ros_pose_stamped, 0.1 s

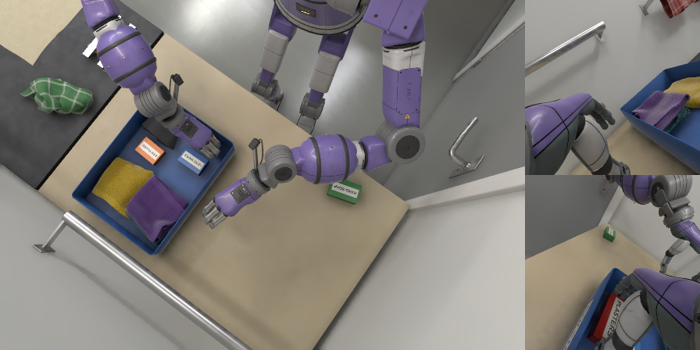R 418 -140 67, 0 0 -100, 22 98 0, 75, tips 15 4 124, 20 94 125, 3 94 125, -12 94 121. L 578 -8 137, 36 -21 -91, -78 46 -42, 66, tips 15 -6 124, 21 -87 125, 4 -87 125, -13 -87 122. Base. Camera 615 128 1302, -14 -6 -99, -40 92 0
right_pose: {position: {x: 0.4175, y: -0.1402, z: 0.0672}, orientation: {x: 0.112, y: 0.994, z: 0.000, w: 0.002}}
right_gripper: {position: 0.0755}
right_thumb: {thumb_x: 0.0154, thumb_y: 0.0037, thumb_z: 0.1242}
right_index: {index_x: 0.0204, index_y: 0.0939, index_z: 0.1250}
right_middle: {middle_x: 0.0033, middle_y: 0.0944, middle_z: 0.1251}
right_ring: {ring_x: -0.0117, ring_y: 0.0939, ring_z: 0.1213}
left_pose: {position: {x: 0.5778, y: -0.0077, z: 0.1370}, orientation: {x: -0.483, y: 0.848, z: -0.188, w: 0.108}}
left_gripper: {position: 0.0661}
left_thumb: {thumb_x: 0.0147, thumb_y: -0.0062, thumb_z: 0.1243}
left_index: {index_x: 0.0214, index_y: -0.0874, index_z: 0.1255}
left_middle: {middle_x: 0.0043, middle_y: -0.0873, middle_z: 0.1249}
left_ring: {ring_x: -0.0128, ring_y: -0.0875, ring_z: 0.1215}
base: {forward: 0.0000, left: 0.0000, turn_left: 0.000}

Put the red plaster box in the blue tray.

right_pose: {position: {x: 0.4182, y: -0.1406, z: 0.0566}, orientation: {x: 0.113, y: 0.994, z: 0.000, w: 0.001}}
right_gripper: {position: 0.0609}
right_thumb: {thumb_x: 0.0149, thumb_y: 0.0134, thumb_z: 0.1245}
right_index: {index_x: 0.0211, index_y: 0.0885, index_z: 0.1262}
right_middle: {middle_x: 0.0039, middle_y: 0.0925, middle_z: 0.1257}
right_ring: {ring_x: -0.0122, ring_y: 0.0925, ring_z: 0.1216}
left_pose: {position: {x: 0.5777, y: -0.0078, z: 0.1369}, orientation: {x: -0.483, y: 0.848, z: -0.188, w: 0.108}}
left_gripper: {position: 0.0667}
left_thumb: {thumb_x: 0.0148, thumb_y: -0.0057, thumb_z: 0.1243}
left_index: {index_x: 0.0214, index_y: -0.0875, index_z: 0.1255}
left_middle: {middle_x: 0.0043, middle_y: -0.0874, middle_z: 0.1249}
left_ring: {ring_x: -0.0128, ring_y: -0.0876, ring_z: 0.1216}
base: {forward: -0.0002, left: 0.0000, turn_left: 0.000}
